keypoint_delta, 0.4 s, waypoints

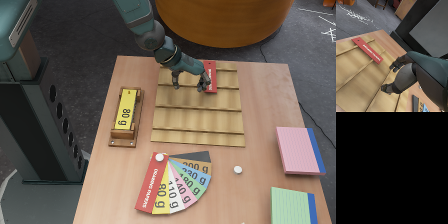R 68 671 677, -2 100 7, 100 2 2, 53, tips 15 13 125, 21 81 126, 4 81 125. Base. Camera 1583, 1 76 65, 100 -1 0

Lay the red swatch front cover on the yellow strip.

R571498519496500500505499503t500500500i500500500m500500500 B499500500
